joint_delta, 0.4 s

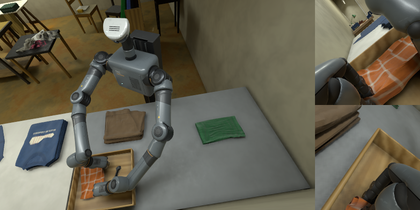R joints 75 16 -73 51 104 -75 -80, 605 22 33, 10 -18 -98, -54 82 -21, 0, tips 15 35 123, 24 50 125, 6 52 125, -13 49 121. L joints 62 42 -89 50 -15 27 91, 724 111 35, 19 -23 -96, -58 76 -29, 0, tips 17 -36 123, 24 -51 125, 6 -49 125, -13 -47 121. Torso joints 652. Base. Camera 571 527 999, -45 -34 -82, -48 87 -10

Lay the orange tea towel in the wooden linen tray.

R495499511497509499496535t502484500i502524500m500521499r498523500 L518511471511486498531534t500518500i502477499m500480499r498474501 B500500500
